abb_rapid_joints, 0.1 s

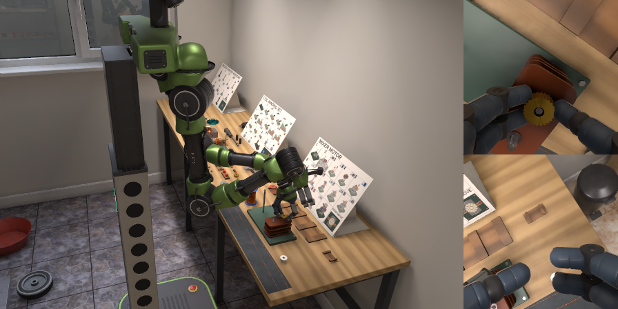R joints 31 -1 131 48 -104 99, 475 -334 285, 41 -13 -91, -41 -91 -6, 16, tips 0 -17 129, 12 16 131, -12 16 131. L joints -42 18 78 14 -59 157, 480 -162 91, 0 0 -100, 47 -88 0, 18, tips 0 18 144, 12 -16 146, -12 -17 146. Torso joints 699. Base. Camera -198 -1322 1074, 31 83 -47, 94 -34 3
T_ROB_R: MoveAbsJ [30.8,-0.9,131.1,47.8,-103.6,98.6], vmax, fine, tool0;
T_ROB_R: g_MoveTo 15.6;
T_ROB_R: Set_thumb [0.0,-16.8,129.4];
T_ROB_R: Set_index [11.5,15.7,130.6];
T_ROB_R: Set_middle [-11.5,16.0,130.7];
T_ROB_L: MoveAbsJ [-42.4,17.5,78.4,13.8,-58.8,157.2], vmax, fine, tool0;
T_ROB_L: g_MoveTo 17.8;
T_ROB_L: Set_thumb [0.0,18.3,143.9];
T_ROB_L: Set_index [11.5,-16.4,145.6];
T_ROB_L: Set_middle [-11.5,-16.8,145.8];
Set_torso [699.0];
Set_base [0.0,0.0,0.0];

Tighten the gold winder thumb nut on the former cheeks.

T_ROB_R: g_MoveTo 15.7;
T_ROB_R: Set_thumb [0.0,-16.1,129.3];
T_ROB_R: Set_index [11.5,15.8,130.5];
T_ROB_R: Set_middle [-11.5,16.1,130.6];
T_ROB_L: MoveAbsJ [-39.4,20.4,74.4,30.6,-69.4,126.5], vmax, fine, tool0;
T_ROB_L: g_MoveTo 2.1;
T_ROB_L: Set_thumb [0.0,1.3,136.9];
T_ROB_L: Set_index [11.5,-1.4,140.6];
T_ROB_L: Set_middle [-11.5,-1.8,140.8];
Set_base [0.0,-0.1,0.0];
